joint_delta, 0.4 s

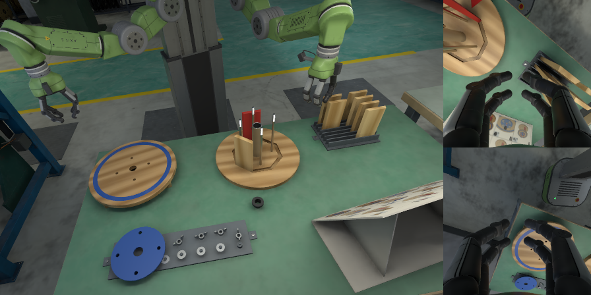R joints 75 -29 84 58 119 149 -52, 175 -557 211, 0 0 -100, -10 99 0, 24, tips 19 -20 147, 18 20 146, -18 20 147, -18 -20 146. L joints 2 -4 58 59 119 149 44, 522 210 191, 0 0 -100, -28 96 0, 17, tips 18 16 146, 18 -16 146, -18 -16 146, -18 16 146. Torso joints 806. Base. Camera 1041 -330 660, -68 25 -68, 42 90 -9

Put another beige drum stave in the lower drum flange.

R500500500500500500500499i500500500m500500500r500500500 L582543409555480523759501t500500500i500500500m500500500r500500500 B500500500
